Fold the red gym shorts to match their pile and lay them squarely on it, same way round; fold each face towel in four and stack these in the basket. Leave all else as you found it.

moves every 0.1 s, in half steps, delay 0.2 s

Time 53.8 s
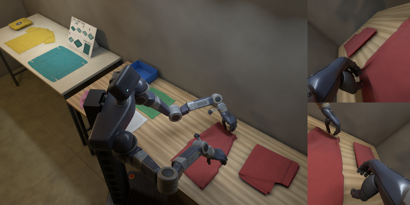C544 R573833470500600500595500531052t515513624i521581625m504580625r487581621l472583609e504760399 L611862550507599492435511575017t515469624i521437626m504437625r487436622l473434609e519828563

L502516501498504499500
L500508500
hold
hold
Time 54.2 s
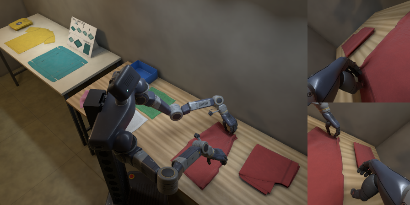C544 R573833470500600500595500531052t515513624i521580625m504580625r487581621l472583609e504760399 L612866551507599491437512577017t515469624i521437626m504437625r487436622l473434609e520826564

L498500499
L498506499
L497510501
L497512501
L497512501
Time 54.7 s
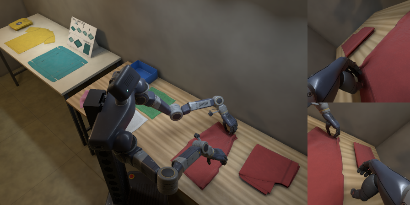C544 R573833470500600500595500531052t515513624i521581625m504580625r487581621l472583609e504760399 L612867551508599491437512577017t515469624i521437626m504437625r487436622l473434609e520827564

L498510499
L498508499
L496506498
L496506500
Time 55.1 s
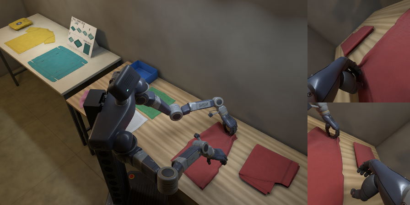C544 R573833470500600500595500531052t515513624i521580625m504580625r487581621l472583609e504760399 L612870551508599491437512577017t515469624i521437626m504437625r487436622l473434609e520827564

L497504501500502500500t501501501
hold
hold
L499504497t500505500i500496499m500496500r500496500l500496500
